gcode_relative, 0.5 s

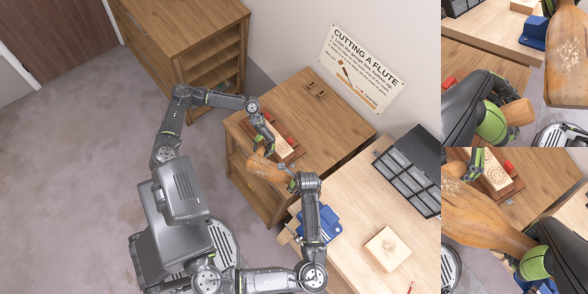R 470 -7 1039, -36 -12 -92, 76 54 -37, 0, tips 15 46 121, 22 49 125, 5 42 122, -13 47 122, -27 48 108. L 444 203 977, -48 -43 -76, -78 61 14, 31, tips -1 -21 122, 22 -66 125, 5 -69 125, -12 -70 122, -28 -68 109. Base. Camera 95 -264 2278, 14 39 -91, 93 -38 -2

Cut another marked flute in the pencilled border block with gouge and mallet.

T1 G91 G1 X-22.6 Y-18.5 Z16.1 A1.4 B1.8 C4.7 S0.0
T1 M100 (thumb) 0.5 -0.9 0.9
T1 M100 (index) -0.5 -2.7 -3.4
T2 G91 G1 X-0.4 Y-1.0 Z0.4 A0.1 B0.0 C0.0 S16.8
T2 M100 (thumb) -4.4 0.9 0.7
T2 M100 (index) -0.5 2.3 -1.4
T2 M100 (little) -0.2 2.0 0.0
M100 (base) -0.3 -0.5 0.0
